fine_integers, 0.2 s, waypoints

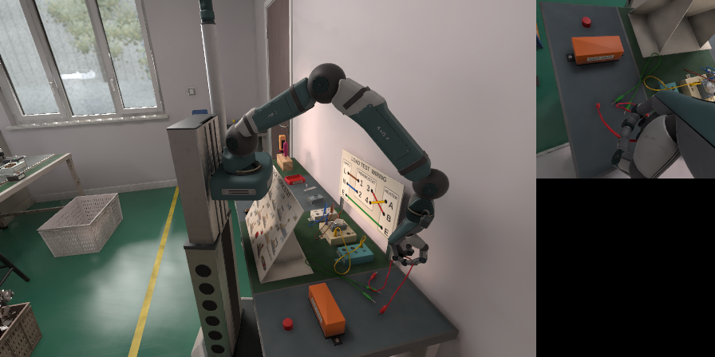R 562 -271 979, 39 -36 -85, -66 54 -53, 0, tips 18 37 106, 21 48 107, 6 44 67. Base. Camera 234 -839 1491, -10 91 -40, 100 9 -4
56225,-27082,97877,-11970,25712,-7464,0,1780,3738,10600,2093,4768,10727,646,4420,6662,0,0,0

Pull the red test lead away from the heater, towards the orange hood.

53978,-28441,96023,-11846,26731,-6664,40,1778,3968,10492,2072,4409,10461,648,4411,6638,16,0,-2
